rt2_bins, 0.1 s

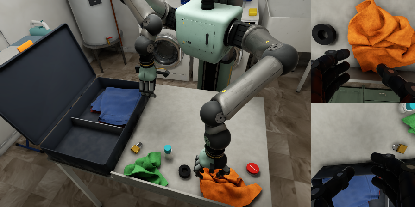R 518 7 261, 0 -1 -100, 92 39 0, 26, tips 0 -23 145, 23 21 147, 0 21 147, -23 21 146. L 629 399 124, -1 0 -100, -41 91 0, 44, tips 0 31 145, 23 -30 146, 0 -30 147, -23 -30 147. Base. Camera 974 529 853, -48 -53 -70, -67 74 -10

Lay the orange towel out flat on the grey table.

0 128 128 128 128 128 128 201 128 128 128 128 128 128 128 128 128 128 128 128 131 130 124 128 128 128 166 128 128 128 128 128 128 128 128 128 128 128 128 128 128 128
